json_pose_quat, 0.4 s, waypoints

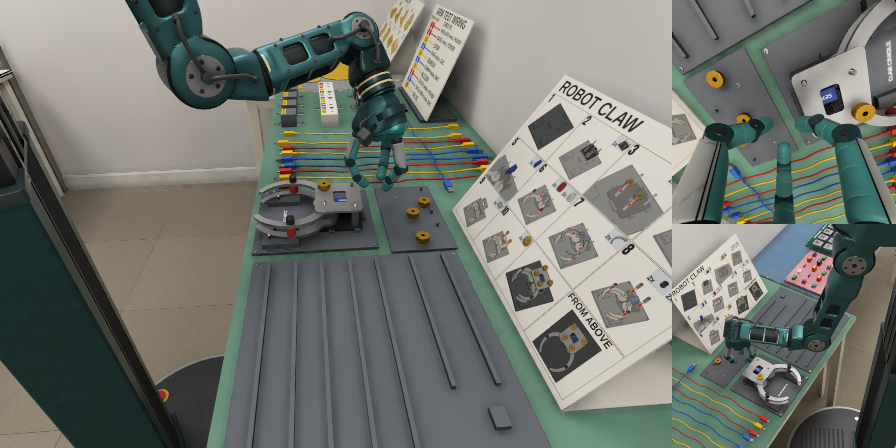R 429 -73 82, -1 1 -100, -10 99 1, 30, tips 0 -23 152, 21 12 152, -20 12 152. Base. Camera 17 -581 446, 43 69 -58, 84 -54 -2
{"arm": {"position": [0.429, -0.073, 0.082], "rotation": [0.003, 0.052, -0.999, -0.003], "gripper": 0.030, "thumb": [0.000, -0.023, 0.152], "index": [0.021, 0.012, 0.152], "middle": [-0.020, 0.012, 0.152]}, "base": [0.000, 0.000, 0.000]}

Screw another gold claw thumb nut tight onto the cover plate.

{"arm": {"position": [0.485, -0.122, 0.031], "rotation": [-0.002, 0.112, -0.994, 0.002], "gripper": 0.031, "thumb": [0.000, -0.024, 0.152]}}
